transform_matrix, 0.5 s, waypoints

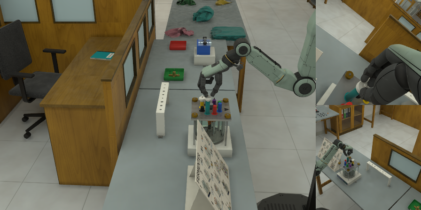R 544 39 327, 7 2 -100, 100 2 7, 11, tips 19 40 148, 31 70 150, 9 69 150, -13 48 80. Base. Camera 589 1631 1151, 11 -87 -49, -99 -11 -3
matrix: -0.025 0.997 0.071 0.544 1.000 0.024 0.018 0.039 0.016 0.072 -0.997 0.327; gripper: 0.011; thumb: 0.019 0.040 0.148; index: 0.031 0.070 0.150; middle: 0.009 0.069 0.150; ring: -0.013 0.048 0.080
base: 0.000 0.000 0.000

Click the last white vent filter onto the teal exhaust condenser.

matrix: -0.025 0.997 0.071 0.544 1.000 0.024 0.018 0.039 0.016 0.072 -0.997 0.303; gripper: 0.000; thumb: 0.020 0.047 0.148; index: 0.031 0.062 0.150; middle: 0.009 0.061 0.150
